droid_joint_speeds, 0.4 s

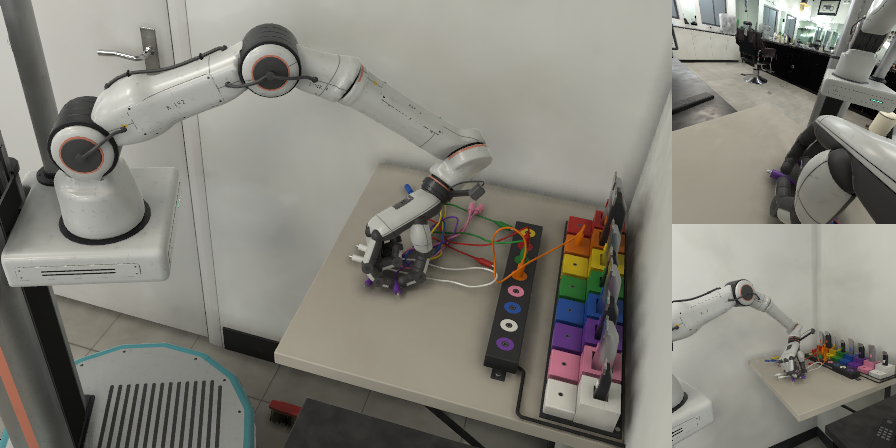R joints 0 60 63 -160 -122 52, 611 -135 2, -4 -42 -90, -100 -5 6, 0, tips 25 52 153, 26 78 156, 10 62 92, -14 58 82, -31 59 74. Torso joints 525. Base. Camera 392 -1119 919, 8 79 -61, 100 -9 2

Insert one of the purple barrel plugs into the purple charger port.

[0.18, -0.20, 0.09, 0.21, 0.27, 0.20, 1.00, -0.002, -0.020, 0.009, -0.003, 0.015, 0.010, 0.000, 0.004, -0.006, 0.000, 0.005, -0.005, 0.000, 0.001, -0.003, 0.000, 0.000, 0.000, 0.000]
